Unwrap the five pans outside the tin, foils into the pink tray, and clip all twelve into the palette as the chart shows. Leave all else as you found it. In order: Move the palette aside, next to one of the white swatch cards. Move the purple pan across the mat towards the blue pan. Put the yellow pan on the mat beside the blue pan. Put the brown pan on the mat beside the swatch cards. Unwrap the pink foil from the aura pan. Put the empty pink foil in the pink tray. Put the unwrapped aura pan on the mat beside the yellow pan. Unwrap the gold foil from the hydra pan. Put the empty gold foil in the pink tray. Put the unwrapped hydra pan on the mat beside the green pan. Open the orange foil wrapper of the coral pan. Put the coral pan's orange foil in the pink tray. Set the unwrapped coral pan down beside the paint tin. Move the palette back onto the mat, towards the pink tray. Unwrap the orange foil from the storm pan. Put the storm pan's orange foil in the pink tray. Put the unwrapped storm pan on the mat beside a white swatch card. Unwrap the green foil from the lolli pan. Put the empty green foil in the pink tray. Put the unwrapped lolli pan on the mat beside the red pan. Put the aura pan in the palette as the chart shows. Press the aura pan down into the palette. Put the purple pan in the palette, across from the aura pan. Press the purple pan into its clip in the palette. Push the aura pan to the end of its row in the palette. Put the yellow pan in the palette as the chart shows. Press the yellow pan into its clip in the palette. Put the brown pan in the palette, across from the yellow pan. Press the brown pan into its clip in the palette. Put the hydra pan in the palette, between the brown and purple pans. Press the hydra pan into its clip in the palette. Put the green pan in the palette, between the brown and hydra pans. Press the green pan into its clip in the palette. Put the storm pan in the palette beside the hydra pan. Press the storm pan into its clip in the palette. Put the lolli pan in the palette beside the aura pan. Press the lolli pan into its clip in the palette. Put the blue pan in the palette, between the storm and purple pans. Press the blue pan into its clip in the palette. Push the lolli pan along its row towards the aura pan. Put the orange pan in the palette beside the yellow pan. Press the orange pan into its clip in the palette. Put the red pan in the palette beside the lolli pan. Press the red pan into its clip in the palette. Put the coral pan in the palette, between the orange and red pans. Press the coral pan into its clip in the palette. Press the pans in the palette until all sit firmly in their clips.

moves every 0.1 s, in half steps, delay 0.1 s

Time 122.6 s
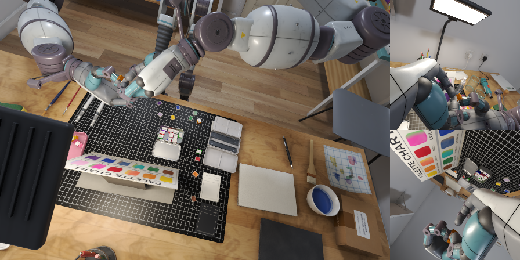C561 R474602335574436478561577480008t524538633i526579635m509554593e369628457 L470600335425564516521501598002t526458633i527428635m509444579e631567372

R504502498t501499501
R506506499
R510510497
R511512496
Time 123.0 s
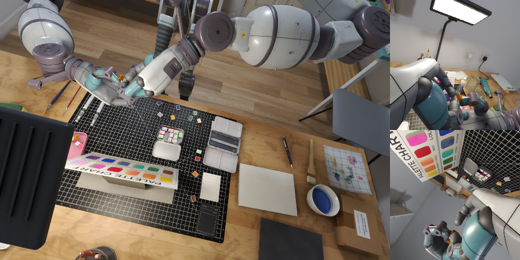C561 R474602335574436478561577480008t524538633i526579635m509554593e369629457 L470600335425564516521501598002t525458633i527428635m509444579e631567372

R511514496
R511516496
R511516496
R511512496 Lt500491496
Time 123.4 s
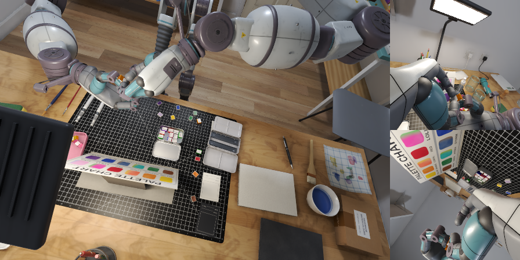C561 R476605334573436478561577480009t525537633i526579635m509554593e371630456 L470600335425564516521501598002t525458633i527428635m509444579e631567372

R510508497t500501500
R500504500
R489500504t499501500
R481488506
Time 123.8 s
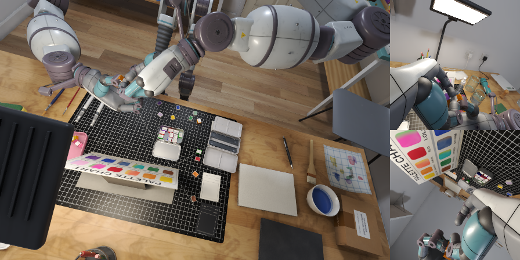C561 R478607333573436478561577480009t525537634i526579635m509554593e373632456 L470600335425564516521501598002t525458633i527428635m509444579e631567372

R477476508
R476470511
R479472512
R489480506
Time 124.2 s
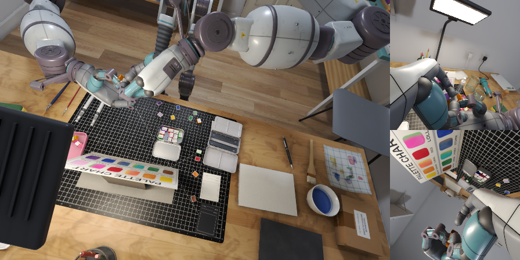C561 R474603335574436478561577480008t524538634i526579635m509554593e369629458 L470600335425564516521501598002t525458633i527428635m509444579e631567372

R503488501
R508492498
R508494498e498494492
R506494499
